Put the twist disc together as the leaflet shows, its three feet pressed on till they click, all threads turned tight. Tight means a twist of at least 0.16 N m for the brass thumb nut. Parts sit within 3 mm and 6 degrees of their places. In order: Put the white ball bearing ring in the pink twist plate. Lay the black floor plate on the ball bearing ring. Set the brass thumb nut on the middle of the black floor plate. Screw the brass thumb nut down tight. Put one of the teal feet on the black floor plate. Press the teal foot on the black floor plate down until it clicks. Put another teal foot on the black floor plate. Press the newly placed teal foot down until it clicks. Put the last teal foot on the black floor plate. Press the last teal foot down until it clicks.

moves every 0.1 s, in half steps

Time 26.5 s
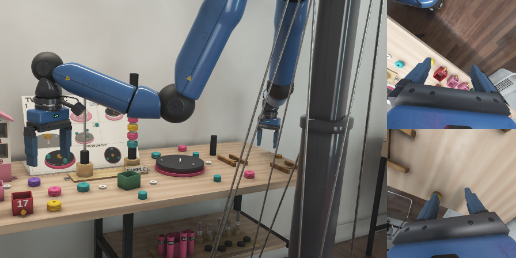C512 R593617716500600500407500538062e584540638 L415582508500600500449500414094e493541511

R532498498500476500500
R544496498500466500493
R548496498500464500500
R548496498500464500500
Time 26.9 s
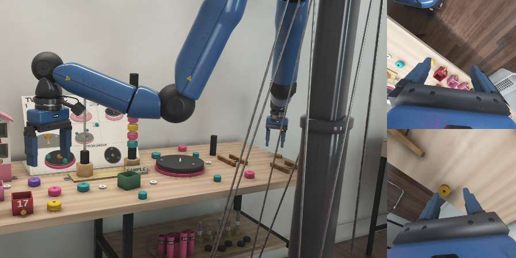C512 R602616715500600500401500513055e587540638 L415582508500600500449500414094e493541511

R536498498500472498500
R520498499500484498500
R510500500
R502504500500498500500
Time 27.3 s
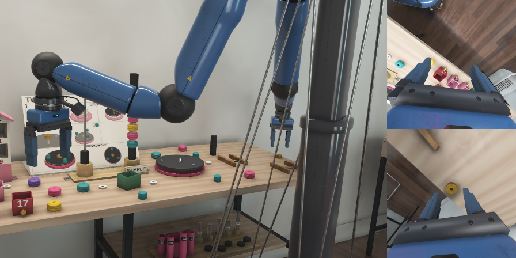C512 R607616715500600500400500502055e588540639 L415582508500600500449500414094e493541511

R500504500
R500502502
hold
hold
hold
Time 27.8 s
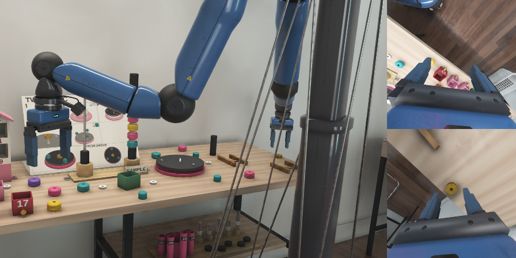C512 R607617715500600500400500502055e589540639 L415582508500600500449500414094e493541511

R500512498
R500524500500500500497
R500536502
R500542502500500500496
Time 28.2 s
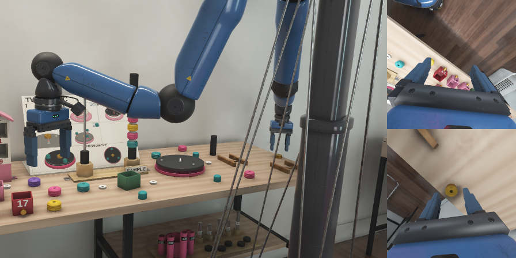C512 R606622715500600500400500502055e589539641 L415582508500600500449500414094e493541511

R502536500
R502526500
R500514498
hold
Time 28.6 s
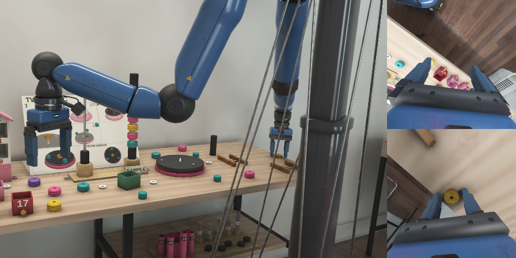C512 R607628715500600500400500502051e590537644 L415582508500600500449500414094e493541511

hold
R500498500500500500460
R500500500500500500460
R500500500500500500460
hold
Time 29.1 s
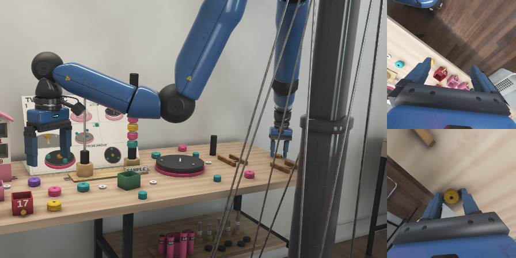C512 R607628715500600500400500502040e590538644 L415582508500600500449500414094e493541511

R500500500500500500460
R500500500500500500466
hold
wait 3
R500484500
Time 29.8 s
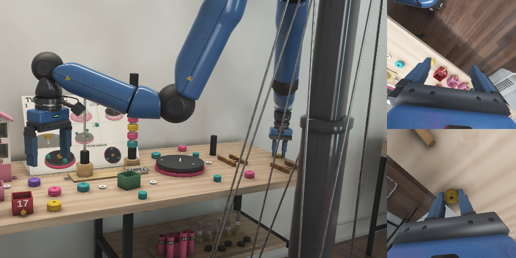C512 R607628715500600500400500502033e590537644 L415582508500600500449500414094e493541511

R496468498500496500500
R479464489500480500500
R461466478500460500500
R444474467500444500500
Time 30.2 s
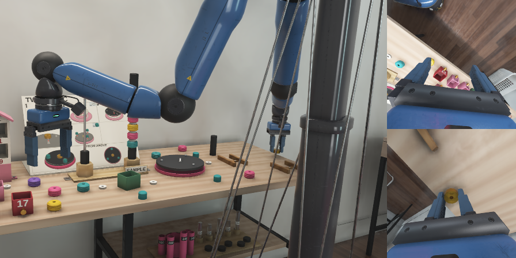C512 R602621713500600500401500486033e587541637 L415582508500600500449500414094e493541511

R432484461500432500500
R428490459498426500500
R428490457498426500500
R428490457500426502500
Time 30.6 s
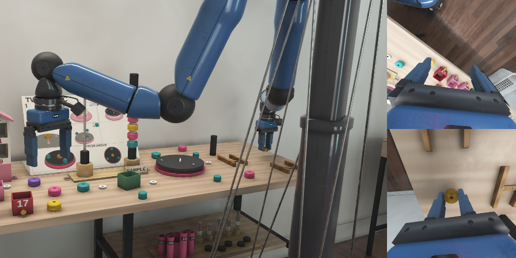C512 R586618704501600500423501436033e581545625 L415582508500600500449500414094e493541511

R428490459500426502500
R428488459500426500500
R428488459500426500500
R428490459498426500500
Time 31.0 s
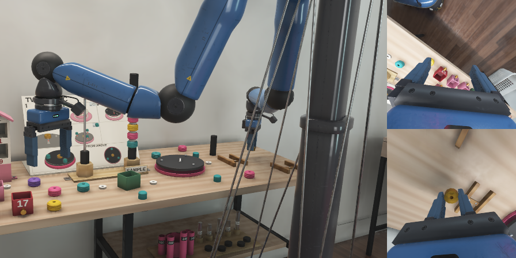C512 R570615695501600501471501404033e579546615 L415582508500600500449500414094e493541511

R428490457498426500500
R428488459500426502500
R428488459500426502500
R428488459498426502500
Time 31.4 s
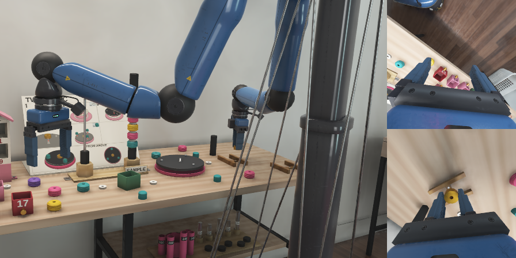C512 R554613685501600501528500404033e579547609 L415582508500600500449500414094e493541511

R428488457498426500500
R426488459500426500500
R428488459500426502500
R428488459498426502500
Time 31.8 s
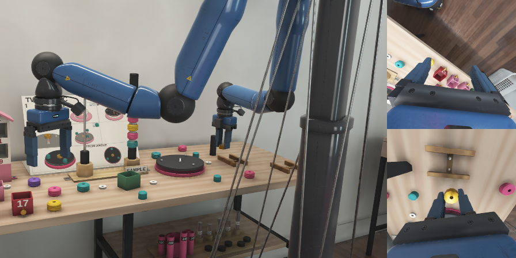C512 R537610676501600500576500435033e578547607 L415582508500600500449500414094e493541511

R428490457498426500500
R428488459500426500500
R428488459500426502500
R426488459498426502500
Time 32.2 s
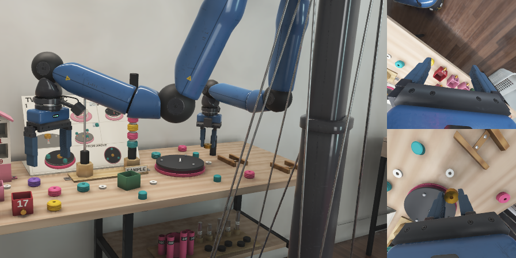C512 R521608667501600501599500488033e576547609 L415582508500600500449500414094e493541511

R426488459498426500500
R428488459500426500500
R430488461500428502500
R438488465498436502500
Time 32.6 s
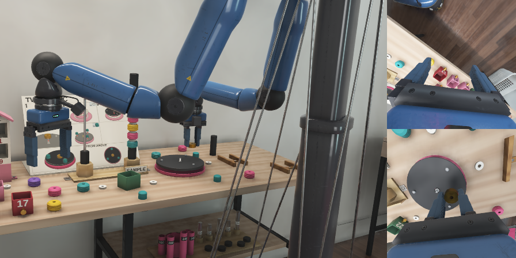C512 R505606657500600501590499544033e570546611 L415582508500600500449500414094e493541511

R451490470498448500500
R465494480500464500500
R479498489500480500500
R492500496500490502500
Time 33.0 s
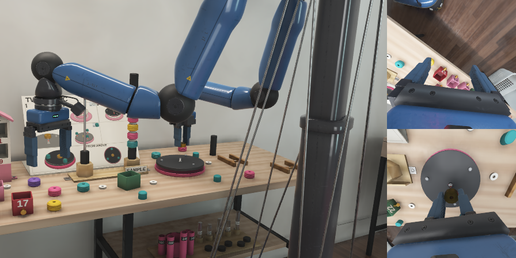C512 R496604653501600500573499568033e565545613 L415582508500600500449500414094e493541511

R498502498
R502504500
hold
R500500500
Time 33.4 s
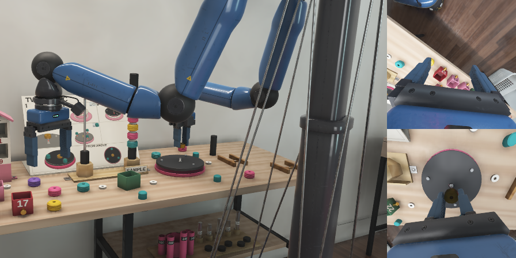C512 R496605652500600500572500569033e566545613 L415582508500600500449500414094e493541511

hold
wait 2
R502512500
R502526500
R502538500
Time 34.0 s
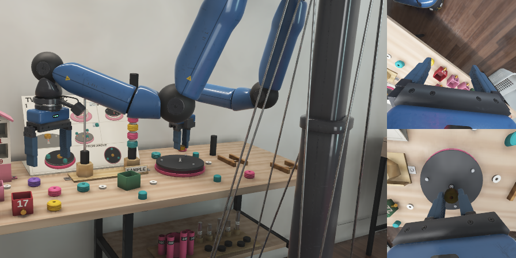C512 R496608652500600500572500569033e566545613 L415582508500600500449500414094e493541511

R500544500
R500538500
R500526500
R500518500
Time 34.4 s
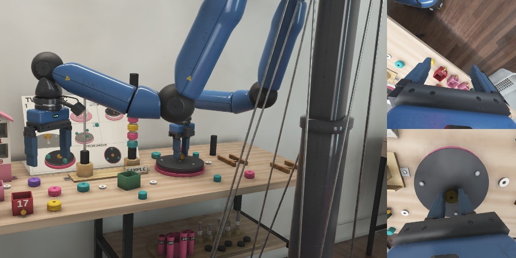C512 R496617653500600500572500569033e565545613 L415582508500600500449500414094e493541511

R500514498500508500500
R500506498500550500500
R500504498500594500500
R500504498500612500500
